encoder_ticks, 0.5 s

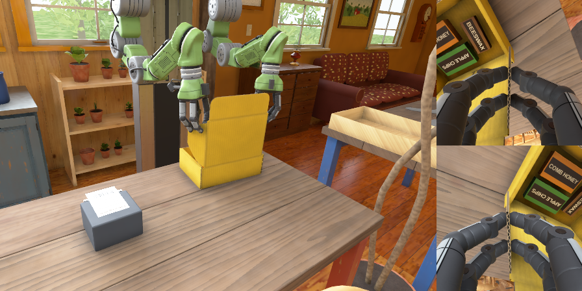R joints -7 -19 74 67 122 151 8, 494 -127 209, 13 9 -99, -49 87 1, 0, tips 18 -7 146, 18 6 146, -18 7 146, -18 -7 146. L joints -6 -29 96 46 53 -133 -63, 494 139 209, 13 -8 -99, 49 87 -1, 0, tips 18 6 146, 18 -7 146, -18 -7 147, -18 6 146. Torso joints 747. Base. Camera 1243 -519 538, -77 49 -41, 51 86 7
1964,1836,2889,2805,3435,3762,2135,0,18,-7,146,18,6,146,-18,7,146,-18,-7,146,1983,1714,3141,2572,2651,538,1330,0,18,6,146,18,-7,146,-18,-7,147,-18,6,146,747,0,0,2048

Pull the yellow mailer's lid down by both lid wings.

1885,1818,2825,2913,3367,3743,2533,0,18,7,140,18,-13,136,-18,-12,136,-18,11,136,1906,1642,3145,2640,2538,595,1691,0,18,-8,139,18,11,137,-18,14,136,-18,-14,135,752,0,0,2048
